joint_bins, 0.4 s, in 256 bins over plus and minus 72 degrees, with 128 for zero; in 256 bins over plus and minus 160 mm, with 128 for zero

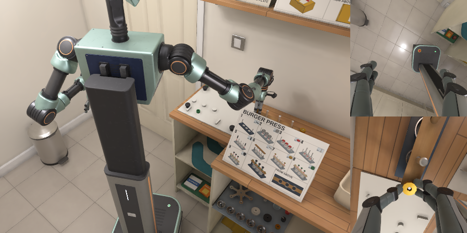R joints 7 52 67 52 -83 166, 413 -608 112, 0 0 -100, -100 7 0, 20, tips 0 -19 146, 12 18 146, -12 19 147. L joints -39 26 138 20 -96 109, 215 282 127, 0 0 -100, 0 -100 0, 126, tips 0 75 145, 12 -74 147, -12 -74 147. Torso joints 931. Base. Camera -930 -455 1203, 73 18 -66, 22 -98 -3

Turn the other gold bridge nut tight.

128 128 128 127 128 97 50 128 115 132 128 139 131 128 138 131 128 128 128 128 128 128 255 128 128 128 128 128 128 128 128 128 128 128 128 128
